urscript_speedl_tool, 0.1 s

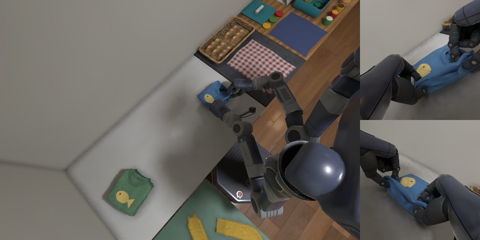R 238 893 475, -48 85 -19, -84 -39 39, 0, tips 16 38 123, 17 56 124, 7 45 63, -10 43 56, -22 42 51. L 161 893 408, -13 91 39, 57 38 -72, 0, tips 16 -39 123, 16 -57 125, 7 -45 63, -10 -43 56, -22 -41 51. Base. Camera 930, -4 94 35, 100 4 0

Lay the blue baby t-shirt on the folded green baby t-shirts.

speedl(in_tool([0.012, 0.038, -0.043, 0.00, 0.00, 0.00]), a=5) # right
rq_move(255) # right
set_thumb([0.000, 0.000, 0.000]) # right
set_index([0.000, 0.000, 0.000]) # right
set_middle([0.000, 0.000, 0.000]) # right
set_ring([0.000, 0.000, 0.000]) # right
set_little([0.000, 0.000, 0.000]) # right
speedl(in_tool([0.003, -0.036, -0.044, 0.00, 0.00, 0.00]), a=5) # left
rq_move(255) # left
set_thumb([0.000, 0.000, 0.000]) # left
set_index([0.000, 0.000, 0.000]) # left
set_middle([0.000, 0.000, 0.000]) # left
set_ring([0.000, 0.000, 0.000]) # left
set_little([0.000, 0.000, 0.000]) # left
set_base([0.000, 0.000, 0.00])
